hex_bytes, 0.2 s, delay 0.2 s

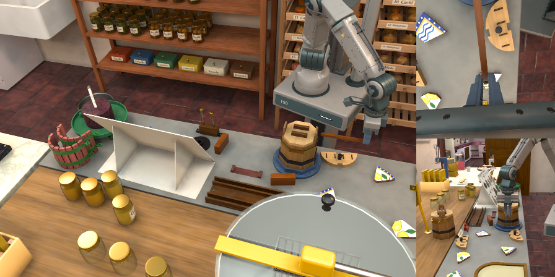R 482 949 979, 0 100 0, 34 0 94, 8. Base. Camera 1127, -5 68 73, 100 8 0

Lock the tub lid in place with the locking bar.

8958017F6800800800FF6800800800
